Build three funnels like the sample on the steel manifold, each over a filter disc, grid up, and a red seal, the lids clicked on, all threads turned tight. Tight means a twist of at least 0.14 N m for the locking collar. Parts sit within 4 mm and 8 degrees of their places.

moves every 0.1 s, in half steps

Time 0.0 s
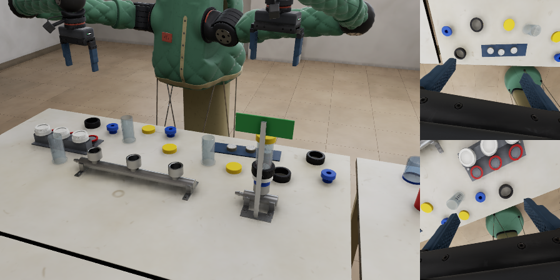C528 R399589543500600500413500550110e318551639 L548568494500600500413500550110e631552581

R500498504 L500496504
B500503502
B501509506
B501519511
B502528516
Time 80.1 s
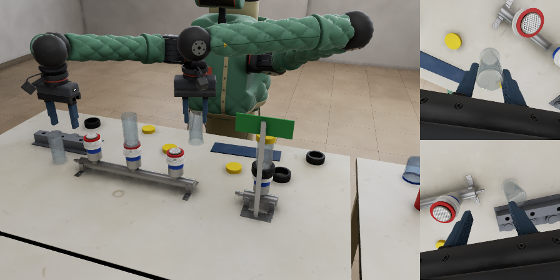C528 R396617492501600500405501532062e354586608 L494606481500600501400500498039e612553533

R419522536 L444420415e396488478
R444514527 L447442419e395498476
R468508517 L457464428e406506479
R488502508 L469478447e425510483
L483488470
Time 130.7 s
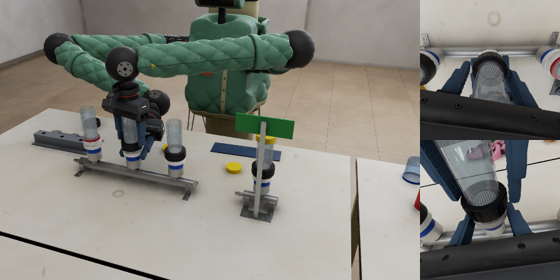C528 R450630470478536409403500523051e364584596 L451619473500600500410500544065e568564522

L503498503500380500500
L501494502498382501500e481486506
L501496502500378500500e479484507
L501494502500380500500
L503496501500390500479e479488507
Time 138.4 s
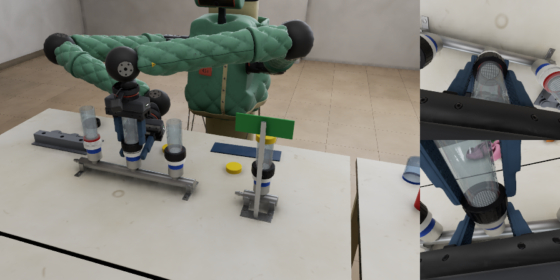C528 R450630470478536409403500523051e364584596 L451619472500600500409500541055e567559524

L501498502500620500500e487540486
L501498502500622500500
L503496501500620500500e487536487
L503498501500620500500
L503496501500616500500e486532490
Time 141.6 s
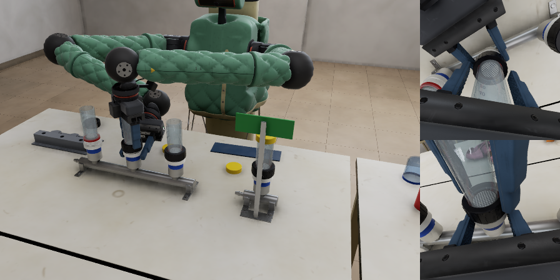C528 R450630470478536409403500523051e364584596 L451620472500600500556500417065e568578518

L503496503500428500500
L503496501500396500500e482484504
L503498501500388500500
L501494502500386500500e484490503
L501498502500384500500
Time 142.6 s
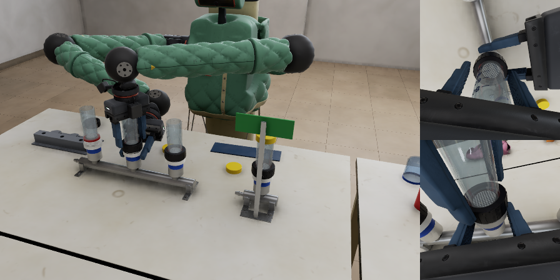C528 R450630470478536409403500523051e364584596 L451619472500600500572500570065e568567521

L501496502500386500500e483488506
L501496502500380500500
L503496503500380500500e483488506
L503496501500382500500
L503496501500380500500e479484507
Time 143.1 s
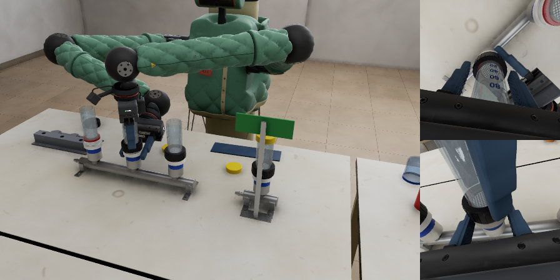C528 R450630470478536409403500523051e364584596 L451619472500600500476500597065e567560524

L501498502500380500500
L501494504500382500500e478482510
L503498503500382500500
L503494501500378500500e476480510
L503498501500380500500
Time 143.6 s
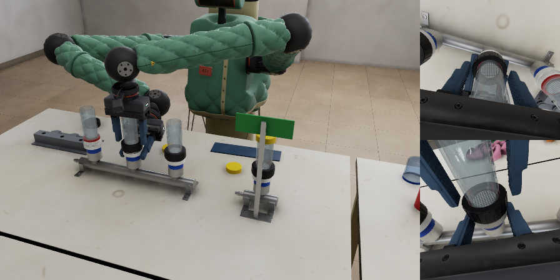C528 R450630470478536409403500523051e364584596 L451619472500600500403500526065e565553527

L501494502498382501500e472480511
L501498502498378501500e470482512
L501494502500386500493
L503496501500424500500e476496504
L503496501500470500493
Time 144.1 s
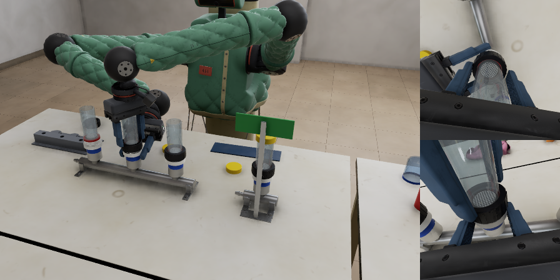C528 R450630470478536409403500523051e364584596 L451619472501600500429500429058e562545531

L503496501501496502493
L503498501
L503498501500500500493
hold
hold
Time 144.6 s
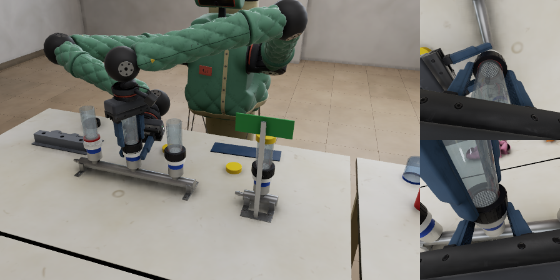C528 R450630470478536409403500523051e364584596 L451619472500600500431500428054e562545531

L501498502498508501500
L501498502498548501500e491528486
L503498501500592500500
L503498501500614500500e498550475
L503498501501622502500e499550477
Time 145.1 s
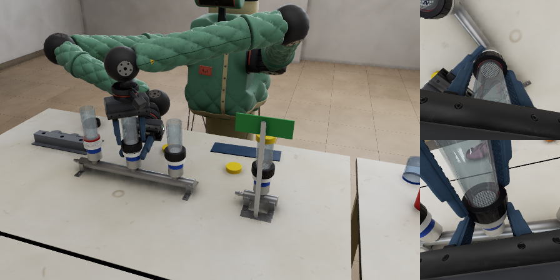C528 R450630470478536409403500524051e364584596 L451619472500600500404500473054e564549529

L501498502501620502500
L501498502500622500500e495550479
L501498502500620500500
L501498502500620500500e492544482
L503498501500620500500
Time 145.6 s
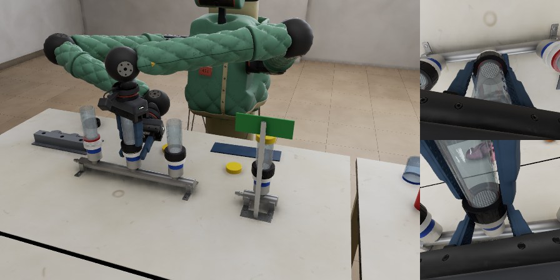C528 R450630470478536409403501524051e364585596 L451619472500600500429500571054e567558525

L501498502500620500500e489540485
L501498502500622500500
L501498502498622501500e487536487
L501498502498620501500
L501496502498618501500e485536488
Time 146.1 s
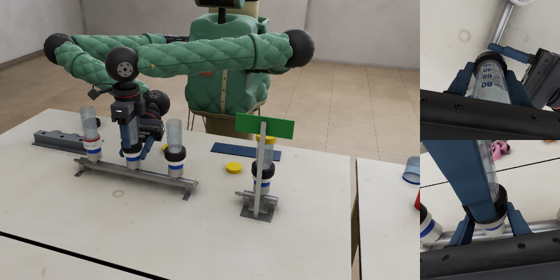C528 R450630470478535409403500524051e364585596 L451619472500600500518500598054e568565522

L501498502500618500500e486534490
L501496502500616500500
L501496502500618500500e484534491
L501498502501616502500
L501498502501614502500e487530492
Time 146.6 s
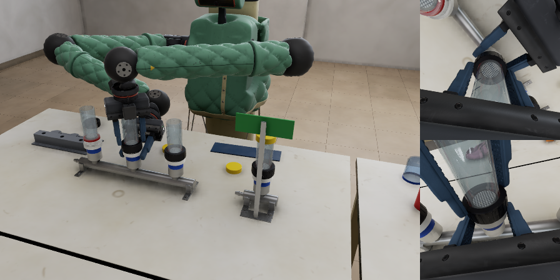C528 R450630470478536409403500524051e364585596 L451619472501600500597499526054e568570520

L501496502501612502500
L501496502498604501500e487526494
L501498502498590501500
L501498502500574500500e486520496
L501496502500558500500
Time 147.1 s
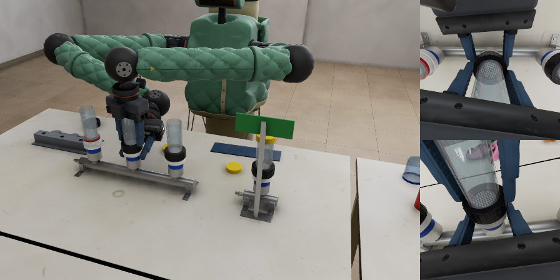C528 R450630470478536409403500524051e364585596 L451619472500600500583500444054e568574519

L501496502500542500500
L501496502500522500500
L501496502500510500500
hold
hold
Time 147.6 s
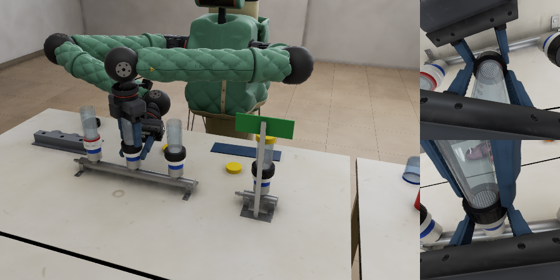C528 R450630470478536409403500524051e365584596 L451619472501600500571500429054e568575519

L501496502500524500500
L501498502501544502500e489516498
L503498501501536502500
L503496501500516500500
hold
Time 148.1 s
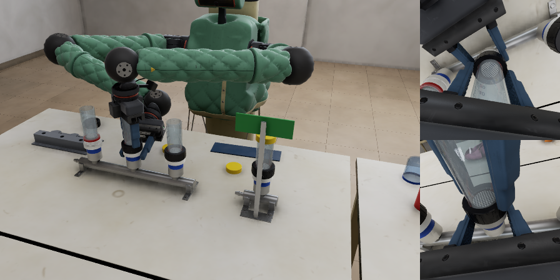C528 R450630470477536409403500525051e365584595 L451619472500600500555500417054e568575519

hold
R501498502500496500524 L501496504500504500518
hold
hold
R503496501
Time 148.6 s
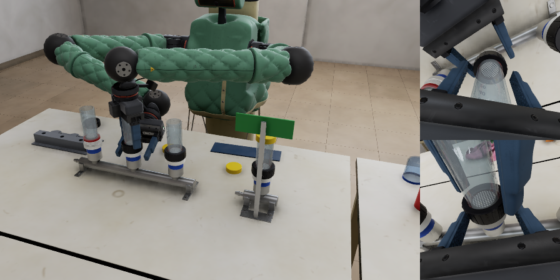C528 R450630470478536409403500524075e364585596 L451619472501600500554500416072e568575519

R503496503 L503494501498496501500
R506490519 L503478501498470501500
R510482537 L503454501500440500500e479482505
R515472558 L501426502500410500500e474464511
R513470576502504499500 L501412502500398500500e473458515
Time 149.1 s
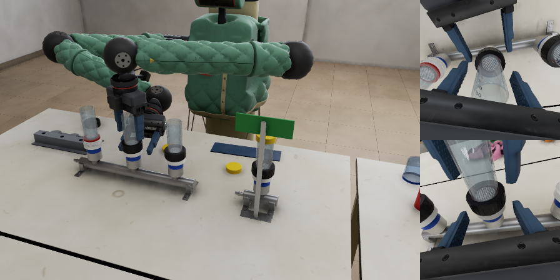C528 R452627476478536409403500523075e363583598 L451612472500600500581500441072e567570520

R493474599511522496500 L501414504500428500500e473464513
R465484615523544492500 L499426504502466499500e468476511
R433500620533570485500 L495434516510466499500e461482509
R411518617538586476500 L490446533522442497503e456492508
R404526615539594466500e498478511 L482472546534418499500e468510500
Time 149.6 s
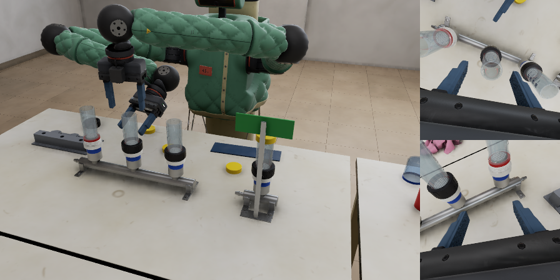C528 R440626504449556434421501562075e360578602 L450593476500600508599500490072e563561524

R404526615535596461500e498432532 L474502555540402506500e492528488
R411516612526594459500e494400553 L472520556540396512500e526542483
R418516614521596455500e482416572 L472520554538394519500e552546480
R422516613512596449500e449474587 L469524551535394528500e578546482
R419518610503598446500e419534603 L463526548530392534500e597540488
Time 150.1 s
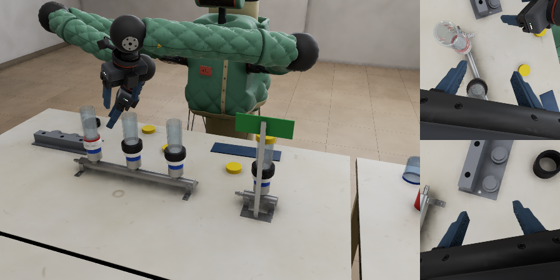C528 R418632532449586495492502600075e354560619 L442597489470591528569501572075e574567521

R424518600496592451500e411562610 L465524539523398537500e598526496
R432514586490582457500e421564615 L469520534515408537500e585508503
R444512572488570464500e435558608 L475518527508420535500e565486512
R460506551490552476500 L484516520503438528500e539472514
R474504536490536484500 L491516516499452522500
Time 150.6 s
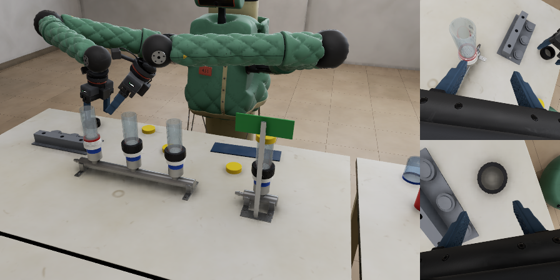C528 R402636553485598510556500583075e335573649 L433603496433574500500500600075e594564524

R482502523492526490500 L495516510498460518500
R482502521492526490500 L495516510497462516500
R482502523492524490500 L493514511497462516500
R482500523493520492500 L494514513496462514500
R487500517494516494500 L496516514494462513500e476484504
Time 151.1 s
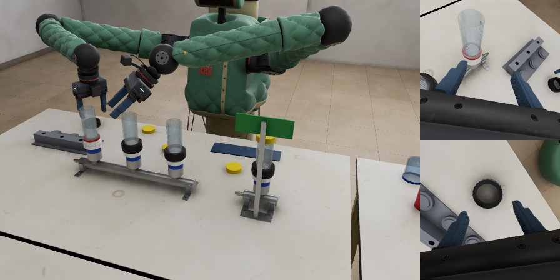C528 R397637558496600505573500569075e330579662 L431608499428564473465500594075e594548531

R493498511494512496500 L496516512494464513500e478524484
R496500508497510497500e493522511 L498520507492462513500e475542477
R494498508497510497500 L498516507492462513500e467538477
R493500511495510497500 L497514509492464513500e463540477
R495496510495508497500 L494516515488456515500e441542476
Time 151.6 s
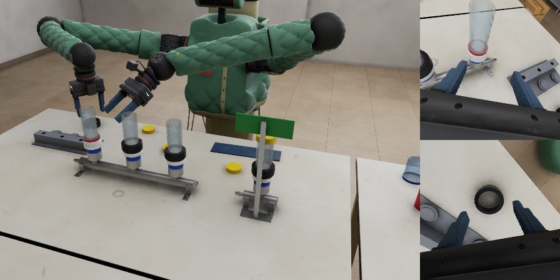C528 R394638561499600501579500561075e328582668 L430613501434554447437500578075e589554527

L496526518482438517500e406540477
R501498502 L496530520479432518500e380534481
L499522515481446513500e391522490
L502514512486464509500e420516495
L506504506493482504500
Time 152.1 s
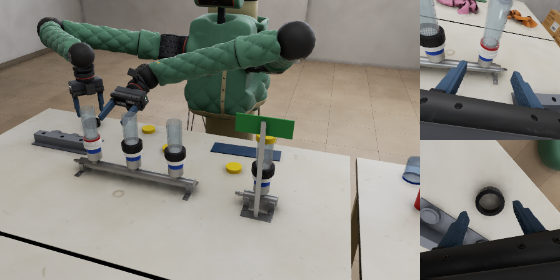C528 R394638561500600500580500560075e328583669 L429619504461537416409499542075e568559524

hold
hold
hold
hold
hold
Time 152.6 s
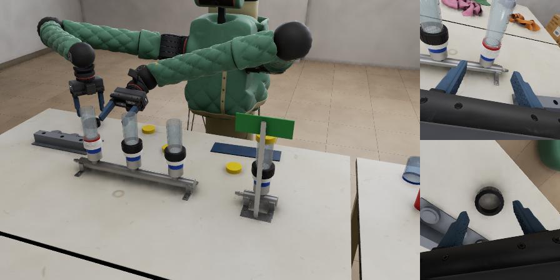C528 R394638561500600500580500560075e328583669 L429619505463536414408499540075e566560524

R500496500
R500496500 L502498499
hold
hold
hold
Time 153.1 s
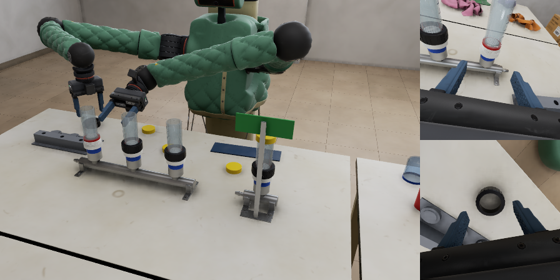C528 R394638561500600500580500560075e328583669 L429620504463536414408499540075e566560524

R503512503
R503526503
R501534502
R502530499
R503524501
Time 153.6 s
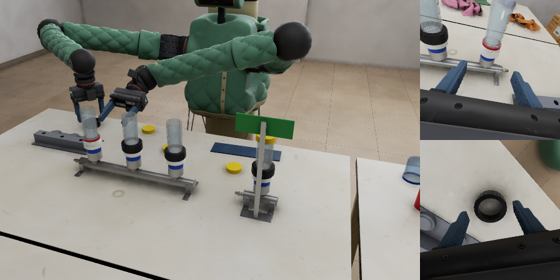C528 R393645561500600500580500560075e328586669 L429620504463536414408499540075e566560524

R503514501
R503504501
hold
hold
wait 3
R503494501
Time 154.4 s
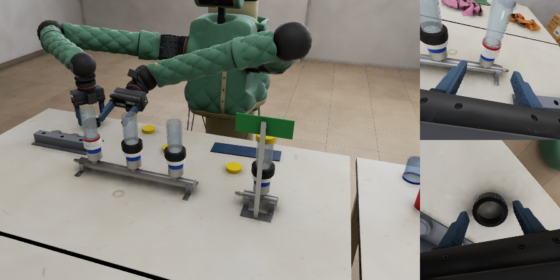C528 R394647561500600500580500560075e328586668 L429619504463536414408499540075e566560524

hold
hold
hold
R503498501500500500469
hold
hold
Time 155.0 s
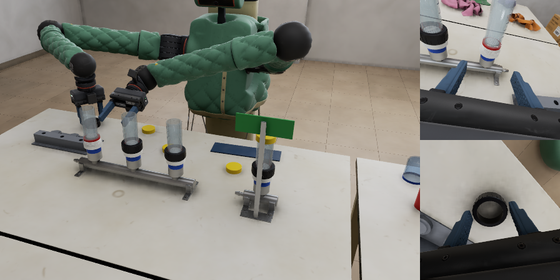C528 R394647561500600500580500560063e328586668 L429619504463536414408499540075e566560524

R503496501
hold
hold
R503484501 L506496513
R504464499 L513496532
R508440487500486500500 L520496554e492498503
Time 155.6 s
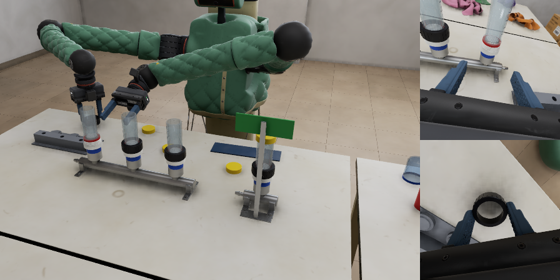C528 R394643561500600500580500560055e328586668 L430619508463536414408499540075e567560524

R515420463501464502500e516464454 L528496577e489492504
R523410437501438502500e524456427 L529498587e487492504
R532412413500416500500e531458405 L527500582e484496503
R537416397500400500500e539464390 L514502535
R538418392500396500500e543470389 L490500465
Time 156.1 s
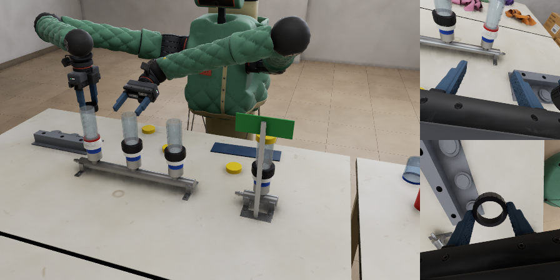C528 R400621541500600500525500597055e334575651 L435620523462536414408499540075e565557526

R536418395500398500500e548472391 L472500410
R537418397498398501500e553476394 L466500393
R538414394498394501500e559474394 L465502398
R537416397498396501500e563480394 L471510413
R537416397498398501500e570482394 L473516427
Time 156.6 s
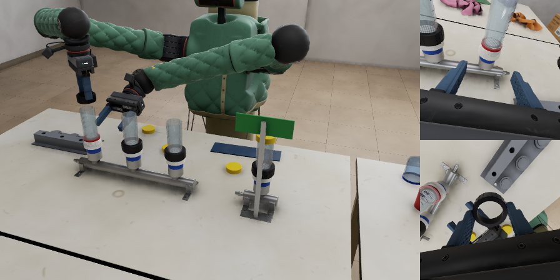C528 R409601513500600500438500578055e348567625 L426622499463536414408499539075e565561524

R539418396498396501500e576484394 L478518440
R539428396498396501500e581490395 L479518450
R537442397498398501500e585496395 L480516452
R535464404498402501500e582506405 L480516454
R529502423499422503500e565518423 L484514459
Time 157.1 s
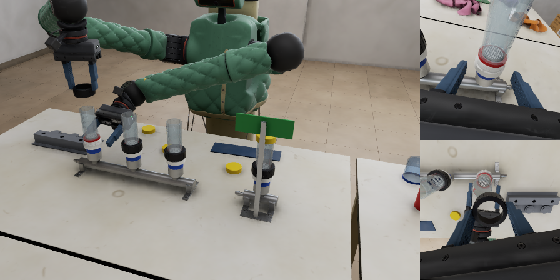C528 R418587487501600500400501502055e367563601 L421628485463536414408499540075e561567522

R519534449499450503500e540528449 L487512467
R509546476498474501500 L490506476
R501538496 L496502487
R501526504
R503516503
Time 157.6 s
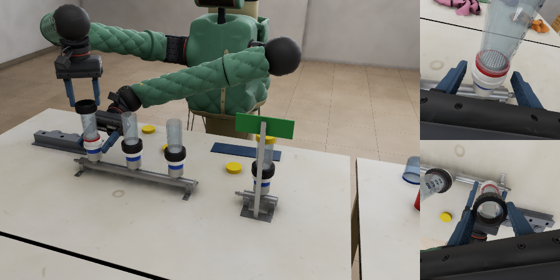C528 R420597483500600500401500485055e370568596 L418629481463536414408499540075e559569521

hold
R503500501 L502498499
hold
hold
hold
hold
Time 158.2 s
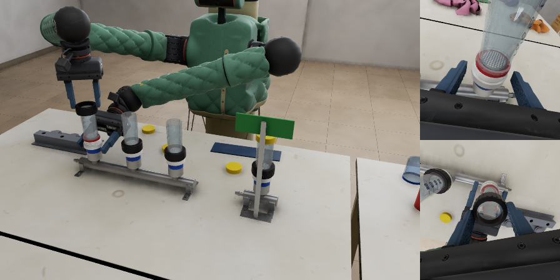C528 R420597483500600500401500485055e369569596 L418629480463536414408499540075e559569521

L505496503
hold
hold
hold
R503498501511500502500 L503496501
R503500501522500503500 L504496501499500498500
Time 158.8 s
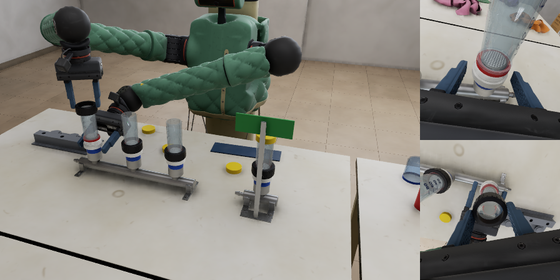C528 R419597483500600502401500486055e370569595 L419629481463536414408499540075e559569521

R506504500518500502500
R504506501507500502500
R501506504
R502508506498500501500 L501494502500500500465
R503512503489500499500 L503496501
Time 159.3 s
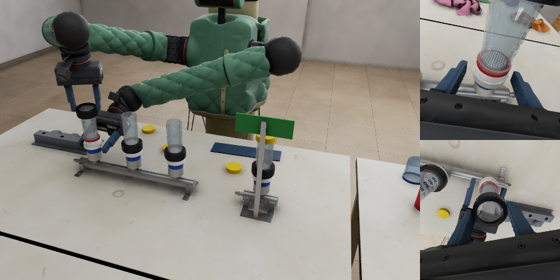C528 R420599483499599510401500486055e373569593 L419629481463536414408500540075e559569522

R503522501480498498500
R503534501482494498500
R503548501491488499500
R504556501499486498500
R504558499500484500500
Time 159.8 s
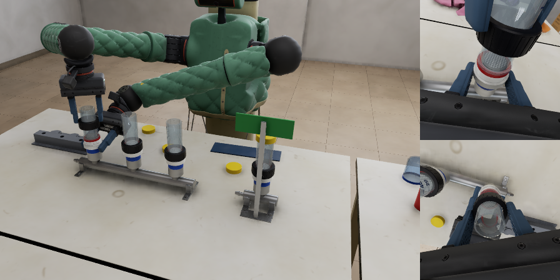C528 R420610483500600500402500479055e367575596 L419629480463536414408500540051e559569521

R503550501500486500500
R503536503500490500500e502526489
R503522501500494500500e505516490
R503510501500502500500
R501500502500534500500
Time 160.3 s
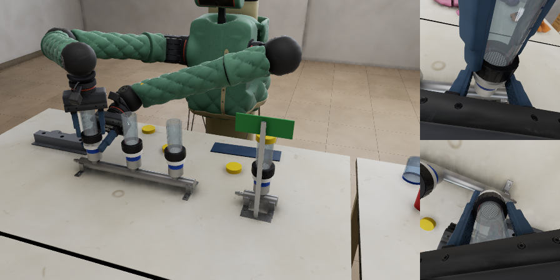C528 R420619483500600500404500472055e366579596 L419629480463536414408500540051e559569521

R501502502500572500500
R501502502500598500500
R501502502500612500500e511494490
R501502502500616500500
R503500501500616500500
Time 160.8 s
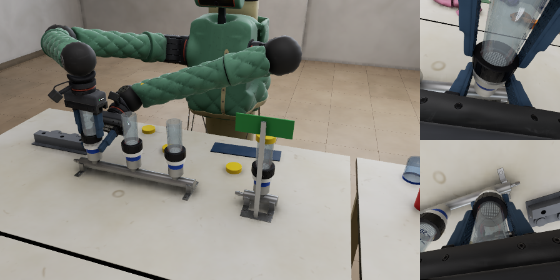C528 R420619483500600500413500550055e366576597 L419629480463536414408500540051e559569521

R503500501500616500500
R503500501500614500500e512490492
R503500501500616500500
R501500502500618500500
R501500502500616500500
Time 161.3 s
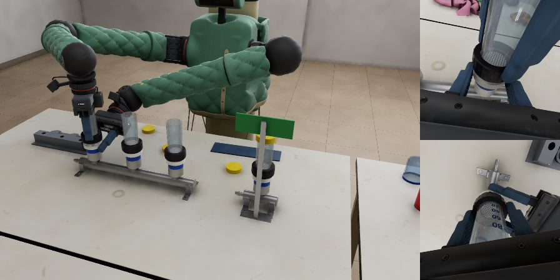C528 R420619483500600500497500600055e367572598 L419629480463536414408500540051e559569521

R501500502500616500500e512492492
R503500501500616500500
R503500501501616502500
R503500501501618502500e515490489
R503500501500616500500
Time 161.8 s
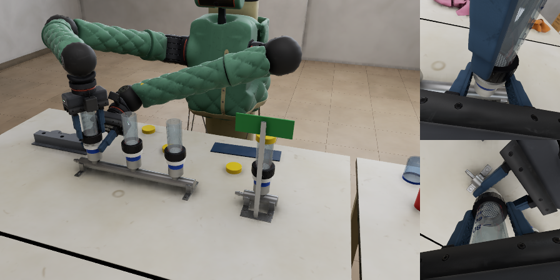C528 R420619483500600500584500554055e368568598 L419629480463536414408500540051e559569521

R503500501500618500500e514488491
R501500502500618500500
R503500501500622500500
R503500501500622500500e518486490
R503500501500620500500
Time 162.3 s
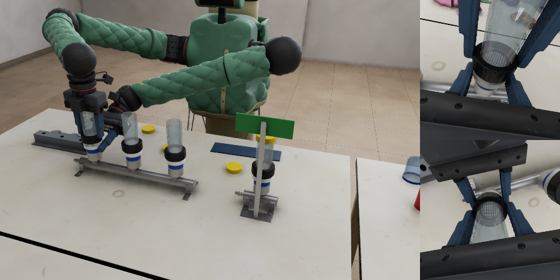C528 R420619483500600500589500454055e369562599 L419629480463536414408500540051e559569521

R503500501500620500500
R501500502500620500500e520484489
R501500502500620500500
R501500502500620500500
R501500502500620500500e523480488
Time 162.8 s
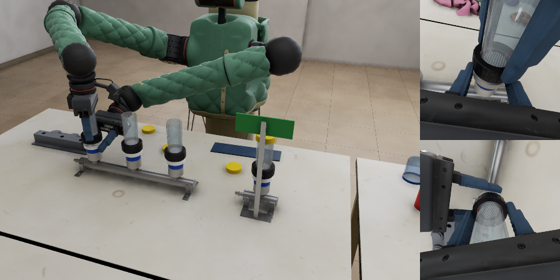C528 R420619483500600500502500400055e372555601 L419629480463536414408500540051e559569522

R501500502500620500500
R501500502501614502500
R501500502501586502500
R501500502500558500510
R501500502500528500500
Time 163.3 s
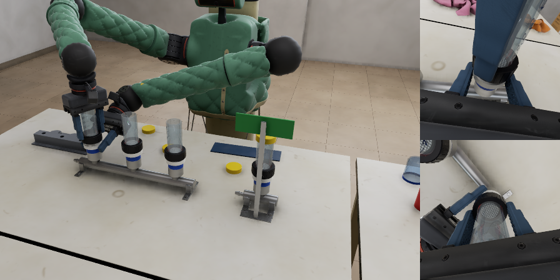C528 R420620483500600500427500431055e376548602 L419629480463536414408500540051e559569521

hold
hold
hold
hold
R503496501500452500500
R503494501500404500500
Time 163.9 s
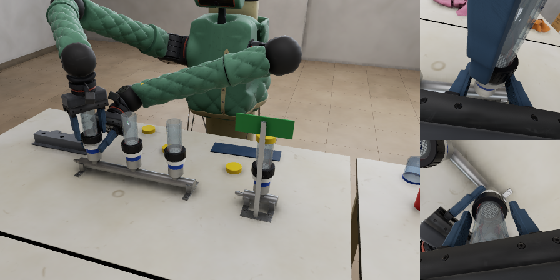C528 R420620483500600500431500427065e376549601 L419629480463536414408500540051e559569521

R503494501500378500500e491542480
R503494501500378500500
R504496501500380500500
R504498501500378500500
R503496501498380501500e496538482
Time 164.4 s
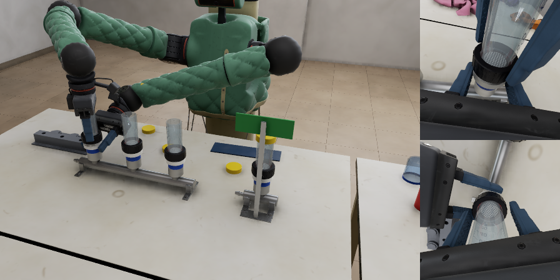C528 R420619482500600500531500405065e372557600 L419629480463536414408500540051e559569521

R503496501498380501500
R503496503500380500500
R503498501500380500500
R503496501500380500500e501534483
R503498501500380500500
